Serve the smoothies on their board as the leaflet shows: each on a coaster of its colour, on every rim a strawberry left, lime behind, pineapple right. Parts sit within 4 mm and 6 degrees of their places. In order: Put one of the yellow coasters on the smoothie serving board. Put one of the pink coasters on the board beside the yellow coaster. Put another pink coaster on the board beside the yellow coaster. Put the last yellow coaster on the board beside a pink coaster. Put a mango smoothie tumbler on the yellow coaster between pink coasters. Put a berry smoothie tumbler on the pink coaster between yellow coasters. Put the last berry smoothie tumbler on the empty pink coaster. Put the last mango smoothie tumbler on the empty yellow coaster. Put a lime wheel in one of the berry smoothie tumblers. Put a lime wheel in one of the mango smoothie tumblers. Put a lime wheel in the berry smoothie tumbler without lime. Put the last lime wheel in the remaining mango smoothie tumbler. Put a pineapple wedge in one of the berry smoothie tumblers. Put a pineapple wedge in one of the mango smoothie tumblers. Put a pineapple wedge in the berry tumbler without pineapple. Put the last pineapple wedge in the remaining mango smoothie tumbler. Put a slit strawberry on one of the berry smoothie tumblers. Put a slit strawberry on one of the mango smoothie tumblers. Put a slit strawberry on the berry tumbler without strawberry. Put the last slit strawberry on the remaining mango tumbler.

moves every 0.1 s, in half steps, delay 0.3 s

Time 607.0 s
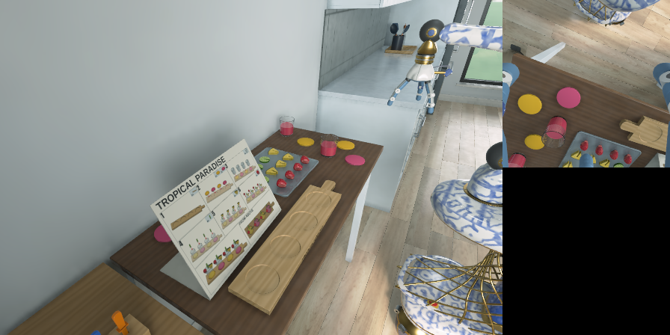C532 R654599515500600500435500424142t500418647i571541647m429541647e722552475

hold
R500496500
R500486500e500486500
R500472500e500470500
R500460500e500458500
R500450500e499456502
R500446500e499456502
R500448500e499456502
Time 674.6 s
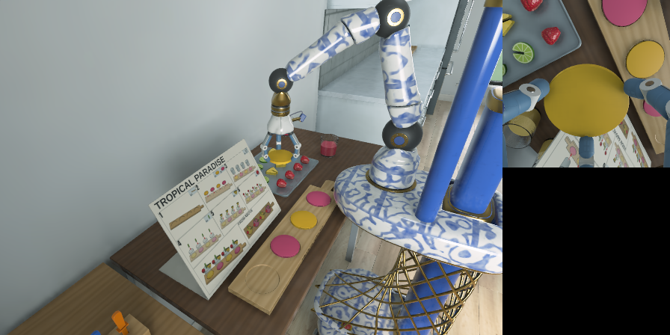C532 R519623458500600500504500400083t500450646i544526646m459524647e589520461

R458534386499484502500
R459538387
R461542388
R461546388499500502500
R461550391
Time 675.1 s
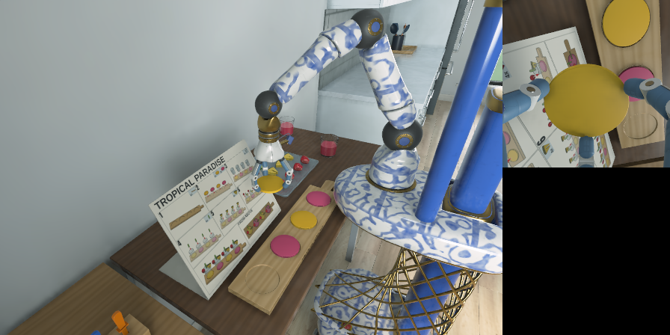C532 R508632428500600500520500402083t500450646i544526646m459524647e572528456

R462552392
R465554395
R472558400
R477558410
R486548433
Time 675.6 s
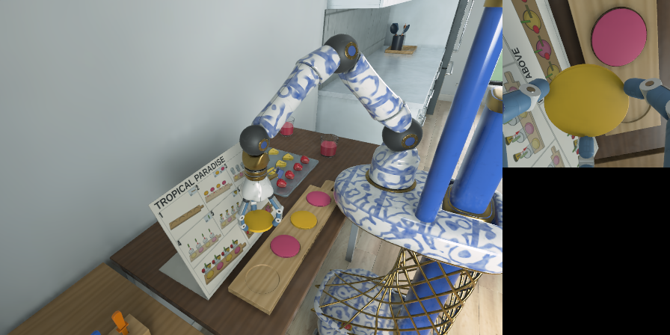C532 R499644399501600500521500402083t500450646i544526646m459524647e554542443

R495536456
R500520482
hold
R500500500
hold
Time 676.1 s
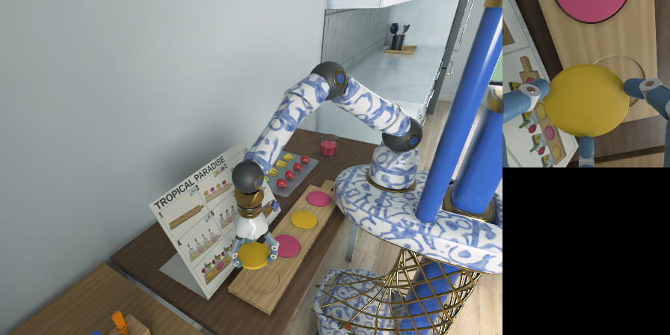C532 R496656383500600500521500402083t500450646i544526646m459524647e548553432

R501500498
R506508492
R513520485
R522530474i491494500m510495499
R526536469
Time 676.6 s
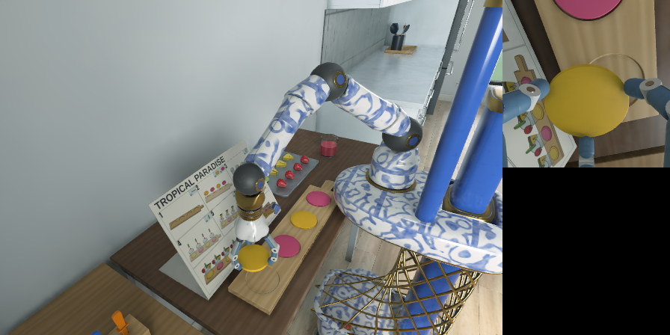C532 R496656383499600500520500402083t500450646i544526646m459524647e548553432

R522536474
R515532482
R508524491
R504518495
R500510500
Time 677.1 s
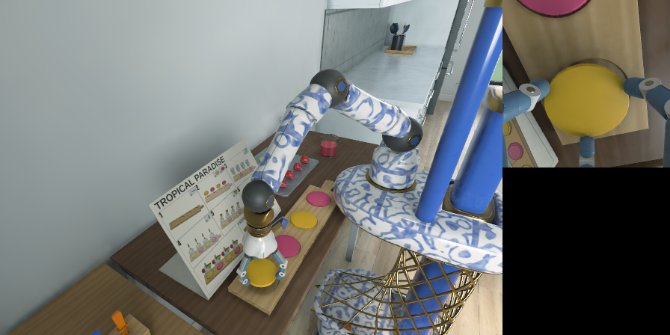C532 R501665376500600500520500402083t500450646i545525647m460524647e547557426

hold
hold
hold
R500500500t500503500i495497500m504497500
R500498500t500499500i500499500m501500500
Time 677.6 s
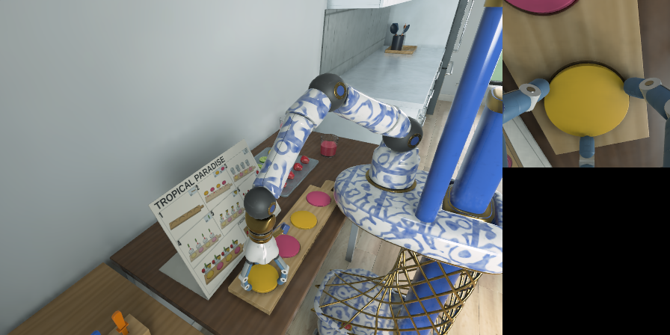C532 R502667376500600499520500402084t500449647i545525647m459524647e546558426

Ri501500500m499500500
Rt500499500i502501500m499501500
Rt500498500i502502500m498501500
Rt500497500i502502500m497502500
Rt500496500i503502500m493504500
Ri501501500m494503500
R500498500t500499500
R502484501t500498500i501501500m497501500
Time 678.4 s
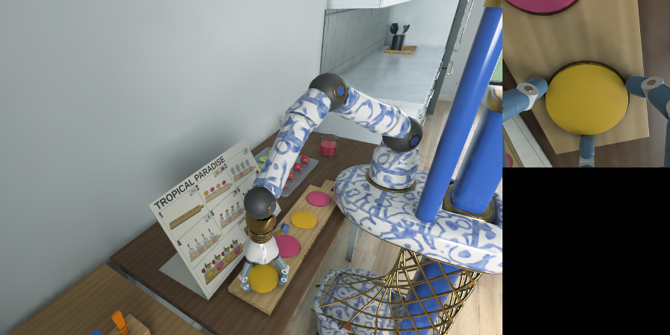C532 R502667376499600500520500402090t500446647i547527647m457526647e546558426

R502464501t500499500
R499440507
R497420516
R495408537
R494404563
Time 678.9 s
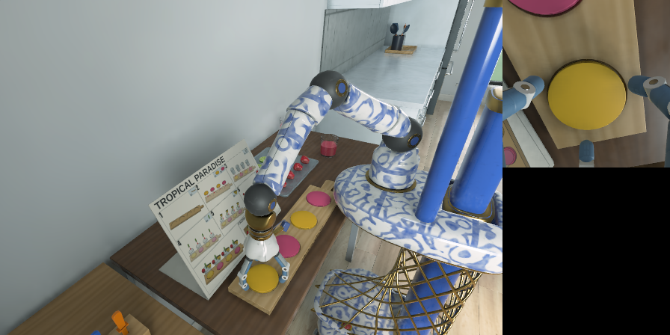C532 R502662376499600500520500402098t500443647i549528647m451529647e548554427

R494408584
R497414597501502498500
R497420602501506498500
R496426607500508497500
R494430610500508497500
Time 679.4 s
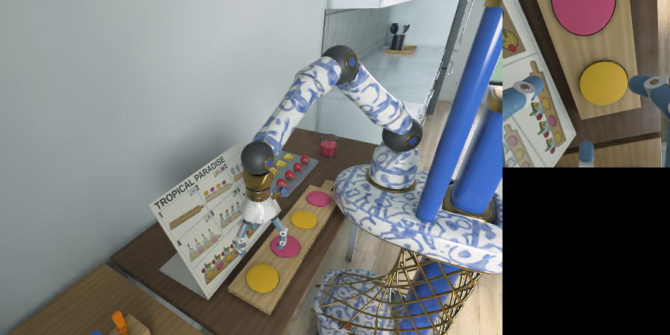C532 R501639390499600499520500402098t500443647i549528647m451529647e558539441

R492432611501508498500
R492434611501510498500
R491436613501512498500
R486440613501514498500
R480442614501516498500
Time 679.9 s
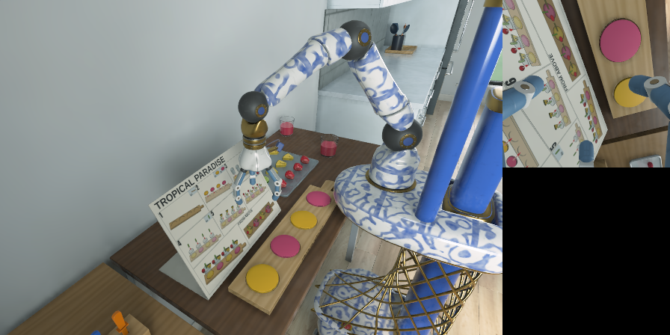C532 R499620418499600499514499401098t500443647i549528647m451529647e569529454

R473446613501518498500
R467450614501518498500
R454456610501518498500
R441462607503518500500
R425476599502518501500
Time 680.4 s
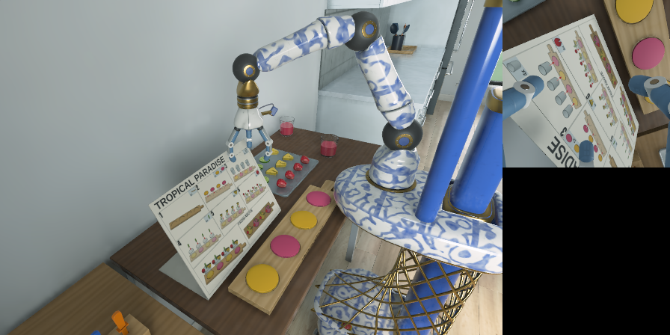C532 R494605448500600499499499400098t500443647i549528647m451529647e573528462

R413488591502518501500
R414504574502516501500
R420520558502512501500
R433536543502510501500
R447566531502510501500
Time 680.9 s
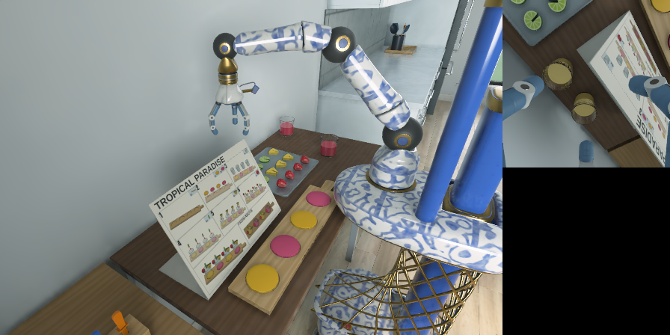C532 R476597473500600499484499401098t500443647i549528647m451529647e555544470

R462592520502510501500
R478612510502510501500
R489622504502510501500
R497622500502508501500
R498608499502506501500
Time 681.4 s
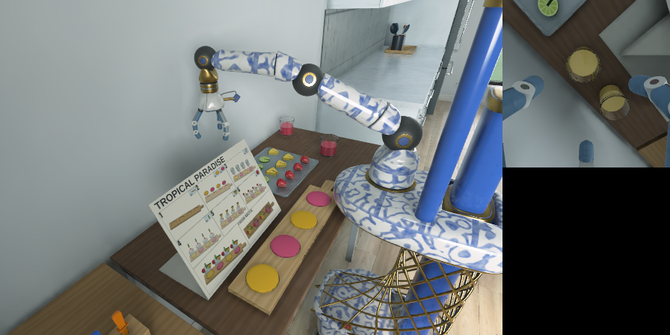C532 R462613483500600499474499403098t500443647i549528647m451529647e542563472

R500582497
R500554497499502502500
R501526498
hold
hold
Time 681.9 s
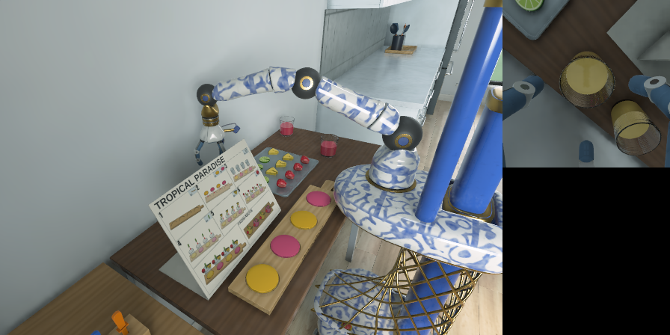C532 R462639483500600500469500405098t500443647i549528647m451529647e541565474

hold
hold
R500516500
R502534501503500500500
R502544501
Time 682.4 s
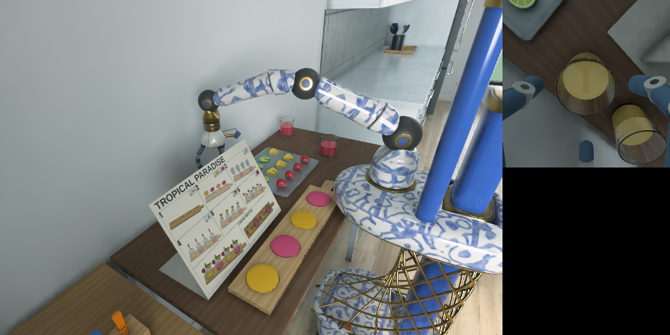C532 R462641483500600499469499405098t500443647i549528647m451529647e541565475

R500542500
R500538500
R500534500
R501526498
R501518498
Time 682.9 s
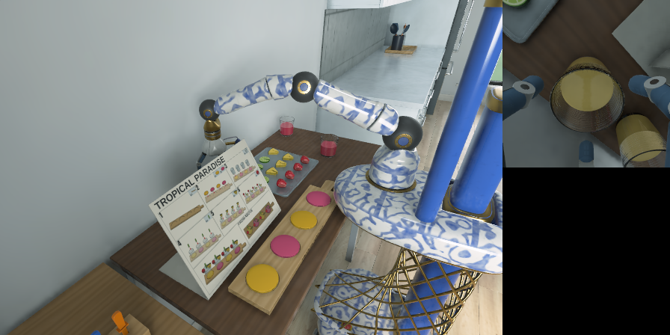C532 R462651483500600501469501405098t500443647i549528647m451529647e540569475

R500508500
hold
hold
hold
hold
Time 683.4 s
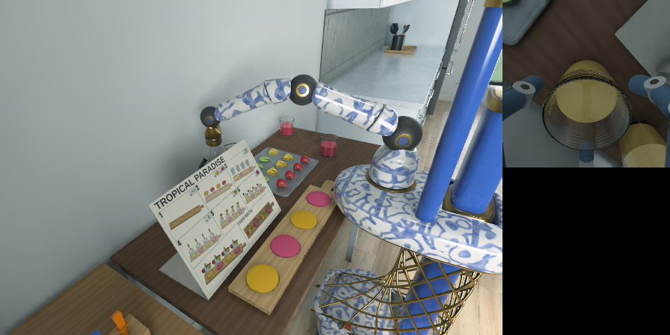C532 R462655483500600501469501405098t500443647i549528647m451529647e539570475

Rt500503500i498499500m501499500
Rt500505500i496498500m503498500
hold
Ri496498500m503498500
Rt500502500i496498500m503498500
Rt500502500i496498500m503498500
Rt500504500i496497500m504498500
Rt500505500i496497500
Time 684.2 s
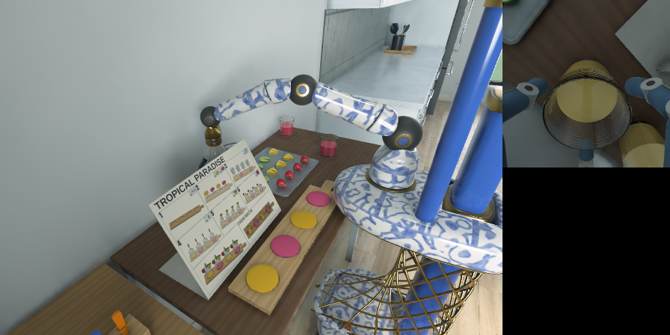C532 R462655483500600501469501405089t500448647i545526647m454526647e539570475

Rt500505500i496497500m504498500
Rt500505500i500500499m504498500
Rt500499500m504498500
Rt500499500i501500500m504497500
Rt500503500i496498500m503498499
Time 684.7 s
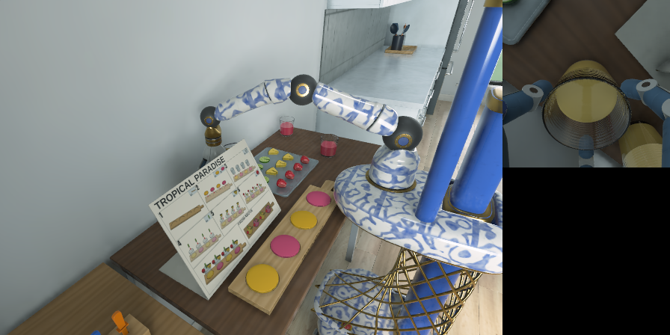C532 R462655483500600501469501405079t500453647i542524647m459524647e539570475

Rt500510499i488493499m511494498
Rt500516497i481489496m518490495
Rt500517496i479488495m521488494
hold
hold
Rt500516497
hold
R503496500
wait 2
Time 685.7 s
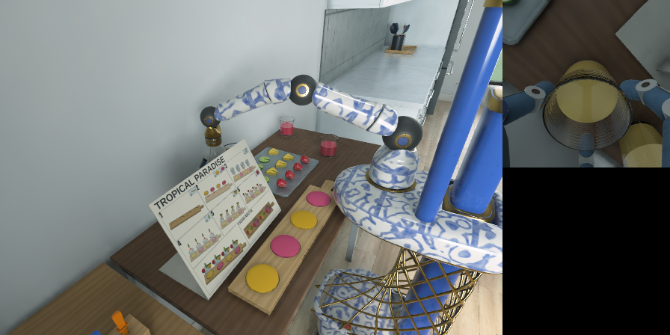C532 R462656483500600501469501405075t500455646i541523646m461522646e539570475

hold
R500484500
R500470500
R502456504
R508448512
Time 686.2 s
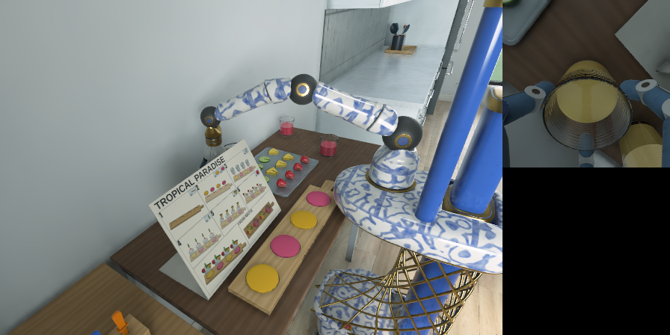C532 R462655483500600501469501405075t500455646i541524646m461522646e540569475

R518444531
R528448550500498500500
R539452569500496500500
R545456580
R551460585498496499500
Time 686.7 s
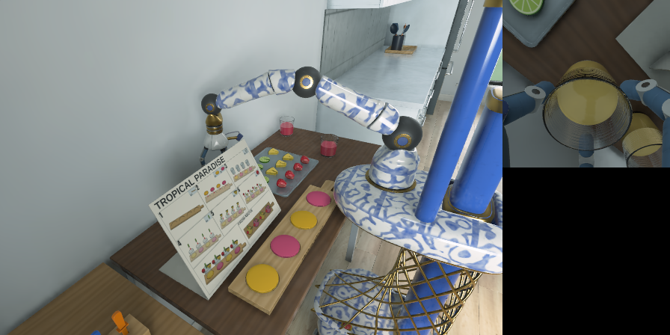C532 R465643489500600501469500405075t500455646i541524646m461522646e544562478

R551464585500496497500i479489495
R549468575501496498500
R548472558500496500500
R551480533500496500500
R555486507500496500500
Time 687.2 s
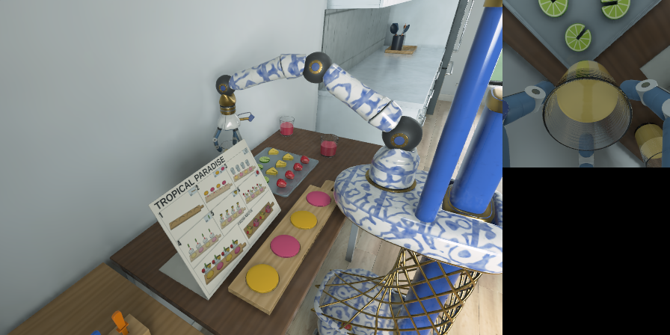C532 R477633510500600500473500404075t500455646i541524646m461522646e554554487

R563490478501494498500
R573492460501494498500
R584494447498494499500
R587496443498494499500
R588496439498492499500
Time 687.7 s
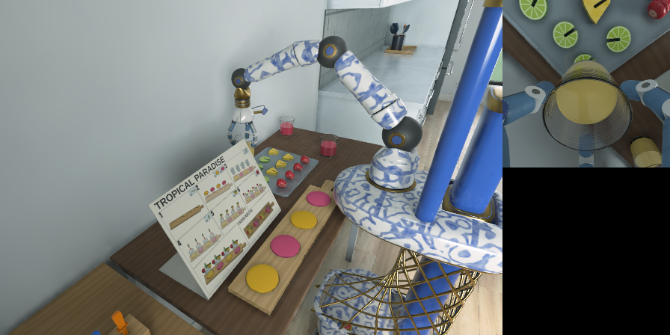C532 R493631510499600501477501403075t500455646i541524646m461522646e566541487

R587496434498492499500
R584496432500492497500
R579496428500492497500
R571496422498492499500
R564496415498492499500
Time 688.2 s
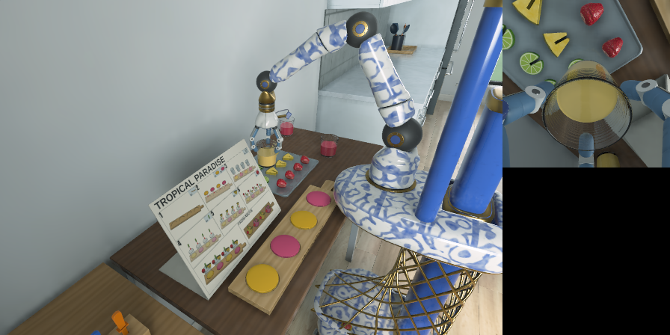C532 R515631494499600501484501401075t500455646i541524646m461522646e583526476

R552496408498492499500
R537498400498494499500
R522500396497496497500
R511504394497496497500
R503512400498496499500
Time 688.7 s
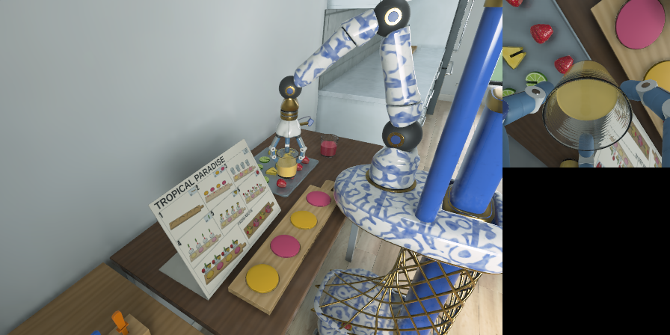C532 R531631472499600501490501401075t500455646i541524646m461522646e595519462

R503522413498496499500
R507534430
R514540446497498500500i479489495m521489495
R515534460
R512522473500498500500
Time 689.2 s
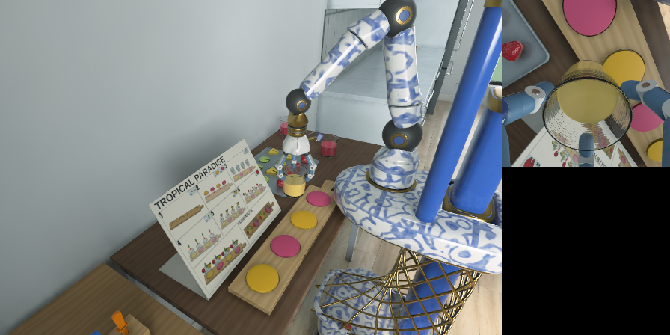C532 R533636448500600501493501400075t500455646i541524646m461522646e593519458

R506510487500498500500
hold
hold
R505502491
R511508481
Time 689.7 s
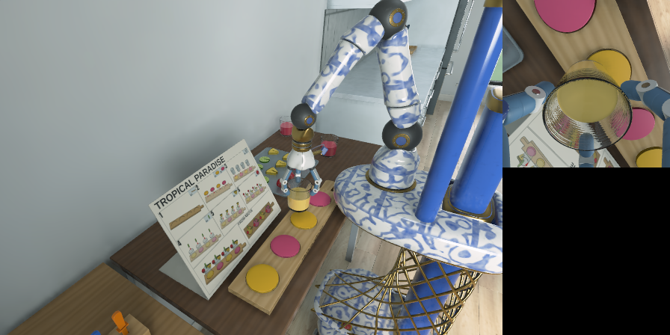C532 R536642442500600501494501400075t500456646i540524646m461523647e589520458

R517514470
R518516466498500499500
R515520470
R511520481
R505516491
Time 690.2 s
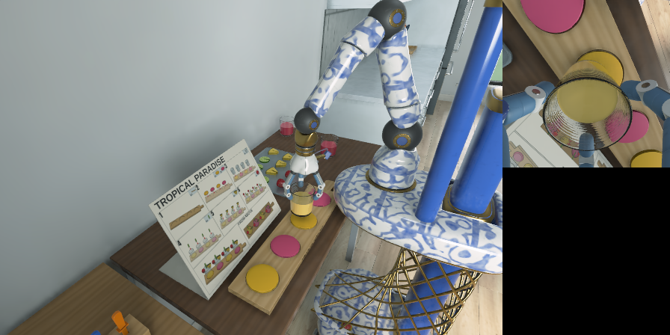C532 R539645437500600500494500400075t500456646i540524646m461523647e588521457

R503512497
hold
hold
hold
hold
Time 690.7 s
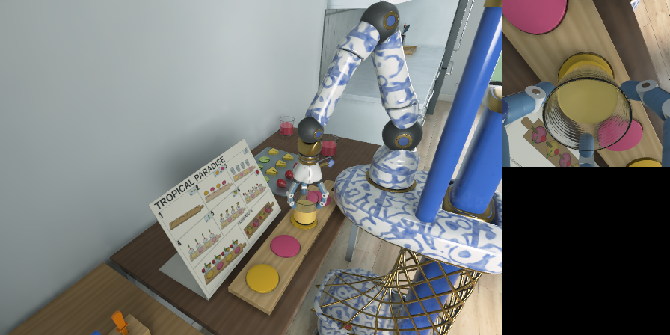C532 R540650434500600500494500400075t500456646i540524646m461523647e584522457

R499494502
R499490502
R497492500
R494496500
hold
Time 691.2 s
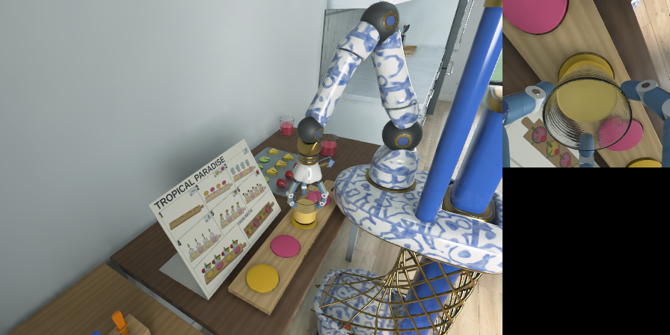C532 R540649435500600500494500400075t500456646i540524646m461523647e584522457

R499500502
R502502501
R502502501m521490495
R500500500
hold
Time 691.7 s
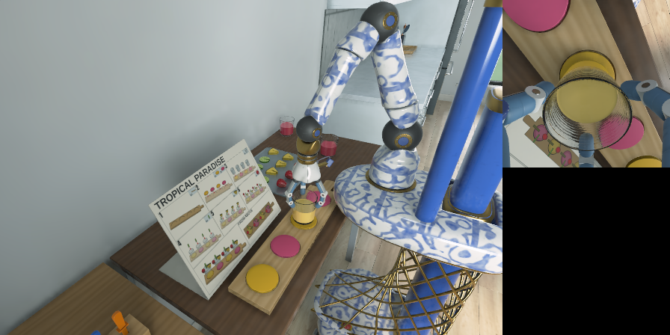C532 R539649435500600500494500400075t500456646i540524646m461523647e583522457

hold
hold
Rt500512498i483492497m516492497
Rt500504499i494497499m506497499
Rt500499500i501500500m499500500
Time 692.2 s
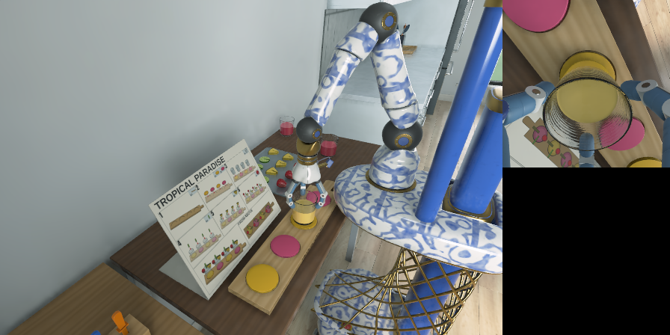C532 R539650435500600500494500400075t500456646i541524646m461523647e583522457

Rt500499500i501500500m499501500
Rt500498500i501501500m499501500
Rt500498500i501501500m499501500
Rt500494500i504503500m495503500
Rt500494500i506503500m495503500
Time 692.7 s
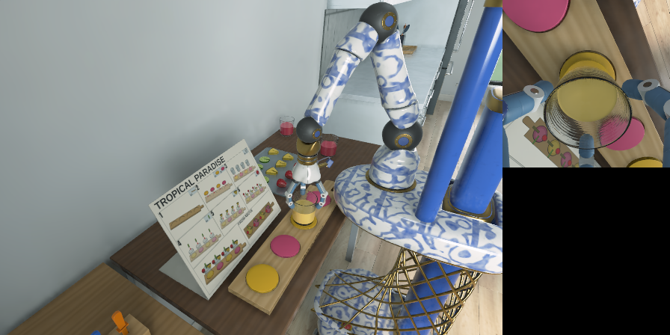C532 R539649435500600500494500400080t500454646i543525647m459524647e583522457

Ri504501500m496502500
Ri500499500
R500492500t500496500i502501500m496502500
R501474498t500496500
R502456501
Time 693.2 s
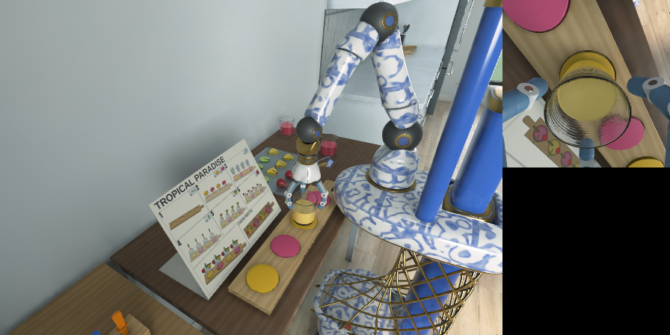C532 R539649435500600500494500400091t500447646i547527647m455527647e583522457

R503446505500502500500
R507444519500506500500
R517448545500512500500
R529456574500520500500
R541468600500528500500
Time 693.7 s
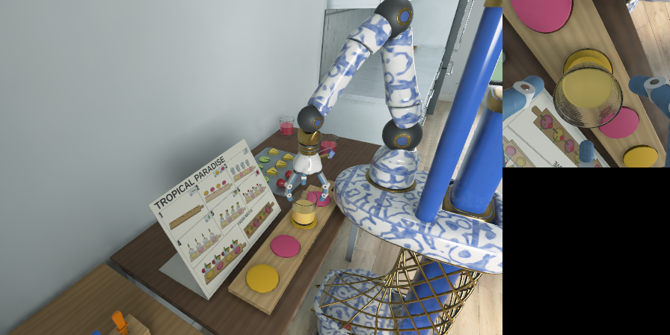C532 R540639436500600500492500400097t500443646i549528647m451529647e595518455

R547478612498534499500
R549488619501540498500
R550494621503548497500
R550496621503556497500
R550498621501562498500
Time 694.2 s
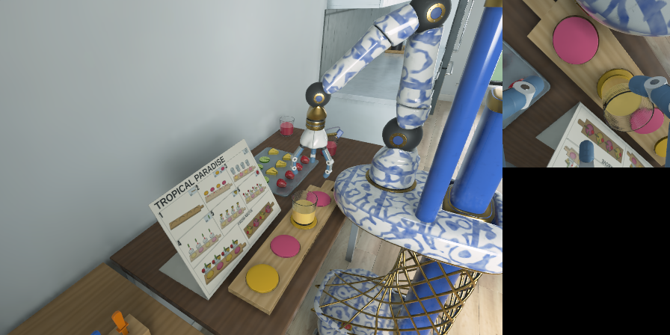C532 R550631461499600499467498406098t500443646i549528647m451529647e611516449

R549502622501568498500
R550504623503570497500
R552506622503572497500
R550508621504574498500
R550510621504572498500
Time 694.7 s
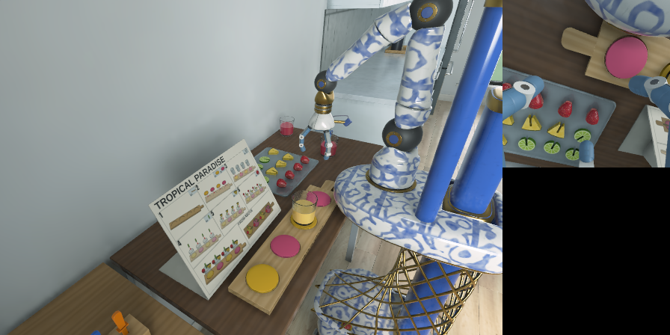C532 R562631492499600498422498438098t500443646i549528647m451529647e611516453

R549510622503566497500
R549512622503560497500
R550516621503554497500
R550520621503546500500
R549522619503538500500
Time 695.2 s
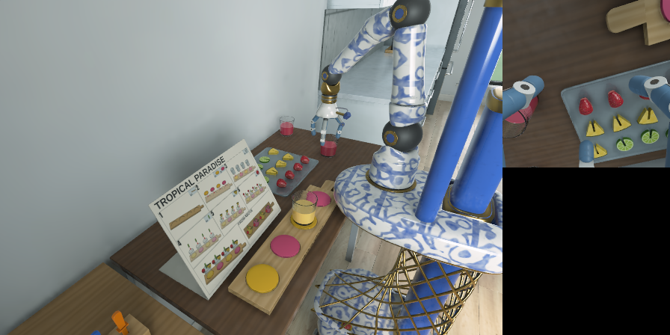C532 R575633523499600499400499494098t500443646i549528647m451529647e605518469

R547524612504532498500
R541528597503526497500
R530530570501518498500
R518526544503510500500
R507514519
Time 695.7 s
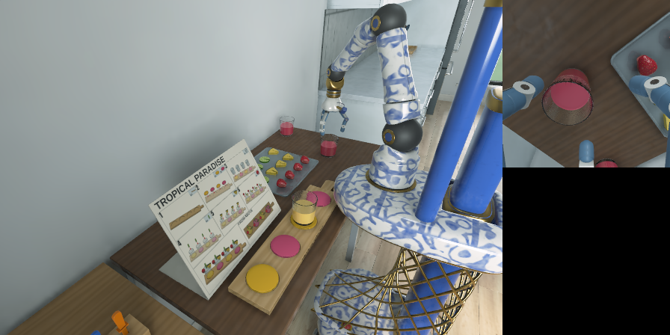C532 R586638552499600499404500527098t500443646i549528647m451529647e602526490

R502504504501502498500
hold
hold
hold
R500518500
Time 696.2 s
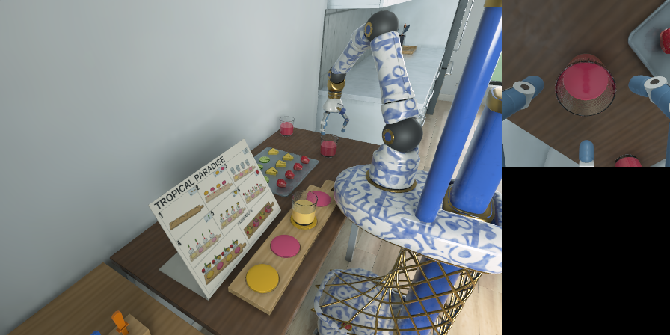C532 R589641558500600500405500531098t500443646i549528647m451529647e601529495

R502534501
R500544503
R500544500502500501500
R501540498
R501534498
